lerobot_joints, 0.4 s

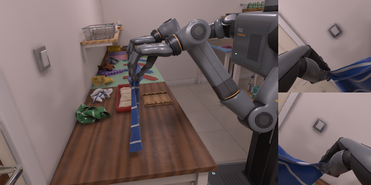R joints 64 47 -60 116 16 -78 80, 638 -18 1128, 48 7 -88, 88 3 48, 0, tips 16 40 124, 24 51 125, 6 49 125, -13 48 121. L joints 28 15 -6 122 0 -82 20, 630 220 1138, 50 2 -86, -86 -2 -50, 0, tips 16 -38 125, 24 -53 126, 6 -52 125, -13 -48 121. Torso joints 664. Base. Camera 632 783 1325, -1 -91 -41, -100 5 -8
{"right_j1.pos": 64.3, "right_j2.pos": 47.0, "right_j3.pos": -59.9, "right_j4.pos": 116.1, "right_j5.pos": 16.5, "right_j6.pos": -78.3, "right_j7.pos": 79.8, "right_grip.pos": 0, "right_thumb_x.pos": 15.9, "right_thumb_y.pos": 40.4, "right_thumb_z.pos": 123.6, "right_index_x.pos": 23.8, "right_index_y.pos": 50.8, "right_index_z.pos": 125.0, "right_middle_x.pos": 5.6, "right_middle_y.pos": 48.9, "right_middle_z.pos": 124.9, "right_ring_x.pos": -12.6, "right_ring_y.pos": 47.6, "right_ring_z.pos": 121.2, "left_j1.pos": 27.8, "left_j2.pos": 15.2, "left_j3.pos": -6.1, "left_j4.pos": 122.2, "left_j5.pos": -0.4, "left_j6.pos": -82.1, "left_j7.pos": 19.5, "left_grip.pos": 0, "left_thumb_x.pos": 15.7, "left_thumb_y.pos": -38.1, "left_thumb_z.pos": 124.9, "left_index_x.pos": 24.0, "left_index_y.pos": -52.8, "left_index_z.pos": 125.5, "left_middle_x.pos": 5.6, "left_middle_y.pos": -51.5, "left_middle_z.pos": 125.5, "left_ring_x.pos": -12.6, "left_ring_y.pos": -47.6, "left_ring_z.pos": 121.2, "t1.pos": 663.6, "forward.pos": 0.0, "left.pos": 0.0, "turn_left.pos": 0.0}

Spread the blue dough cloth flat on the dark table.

{"right_j1.pos": 65.7, "right_j2.pos": 45.9, "right_j3.pos": -61.5, "right_j4.pos": 115.5, "right_j5.pos": 14.5, "right_j6.pos": -81.4, "right_j7.pos": 79.5, "right_grip.pos": 0, "right_thumb_x.pos": 20.8, "right_thumb_y.pos": 67.4, "right_thumb_z.pos": 111.4, "right_index_x.pos": 22.9, "right_index_y.pos": 33.5, "right_index_z.pos": 117.2, "right_middle_x.pos": 5.6, "right_middle_y.pos": 39.8, "right_middle_z.pos": 120.1, "right_ring_x.pos": -13.1, "right_ring_y.pos": 47.5, "right_ring_z.pos": 121.2, "left_j1.pos": 27.4, "left_j2.pos": 15.2, "left_j3.pos": -6.2, "left_j4.pos": 122.1, "left_j5.pos": -0.5, "left_j6.pos": -81.7, "left_j7.pos": 19.5, "left_grip.pos": 0, "left_thumb_x.pos": 20.2, "left_thumb_y.pos": -70.7, "left_thumb_z.pos": 110.5, "left_index_x.pos": 21.8, "left_index_y.pos": -33.3, "left_index_z.pos": 117.1, "left_middle_x.pos": 5.6, "left_middle_y.pos": -42.0, "left_middle_z.pos": 120.6, "left_ring_x.pos": -13.1, "left_ring_y.pos": -48.1, "left_ring_z.pos": 121.2, "t1.pos": 663.6, "forward.pos": 0.0, "left.pos": 0.0, "turn_left.pos": 0.0}
